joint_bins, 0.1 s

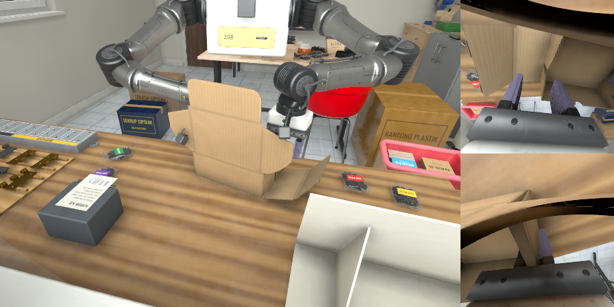R joints 67 26 -90 100 68 -84 95, 472 -65 34, 0 -1 -100, -34 -94 1, 10. L joints 73 34 -81 94 75 -90 39, 551 156 122, 1 0 -100, -34 -94 0, 50. Torso joints 287. Base. Camera 1151 102 480, -83 -12 -54, -15 99 1

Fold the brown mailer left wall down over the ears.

127 127 128 127 128 129 128 0 130 135 131 124 132 126 118 135 128 128 128 128
